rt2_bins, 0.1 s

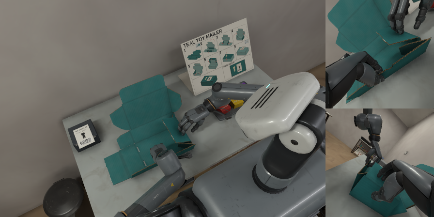R 488 -95 93, 3 47 -88, 3 88 47, 47, tips 17 15 124, 26 78 125, 6 78 124, -13 40 67. L 433 71 62, 0 0 -100, -100 5 0, 0, tips 16 -39 124, 24 -53 124, 6 -54 125, -13 -54 120. Base. Camera -31 251 1074, 56 -25 -79, -48 -87 -7

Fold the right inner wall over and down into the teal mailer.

0 128 127 128 128 128 128 131 128 128 128 128 128 128 128 128 128 128 128 128 127 128 128 128 128 128 255 128 128 128 128 128 128 128 128 128 128 128 128 128 128 128
